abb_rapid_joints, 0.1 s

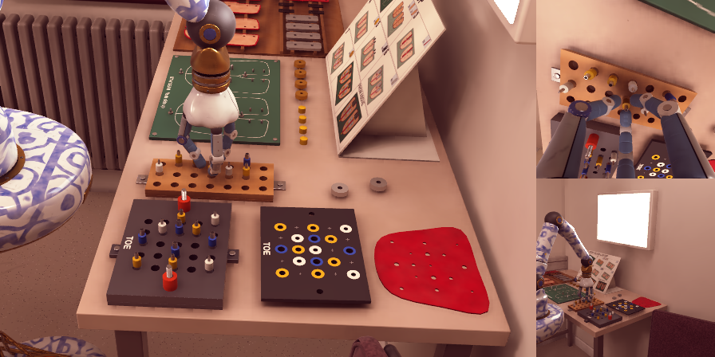R joints -26 24 -16 122 12 36 14, 431 79 44, -1 0 -100, 98 -21 -1, 16, tips 0 -16 146, 15 8 147, -14 8 147. Torso joints 532. Base. Camera 513 -882 702, 1 81 -58, 100 1 4
MoveAbsJ [-26.0,23.6,-16.4,121.9,11.6,36.3,13.5], vmax, fine, tool0;
g_MoveTo 16.2;
Set_thumb [0.0,-16.2,146.4];
Set_index [14.5,7.5,147.1];
Set_middle [-13.6,8.1,147.1];
Set_torso [531.8];
Set_base [0.0,0.0,0.0];

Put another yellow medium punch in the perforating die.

MoveAbsJ [-25.4,24.3,-15.9,122.2,12.1,35.0,12.8], vmax, fine, tool0;
g_MoveTo 16.1;
Set_thumb [0.0,-15.5,146.4];
Set_index [14.6,7.5,147.1];
Set_middle [-13.7,8.1,147.1];
Set_base [-0.1,0.0,0.0];
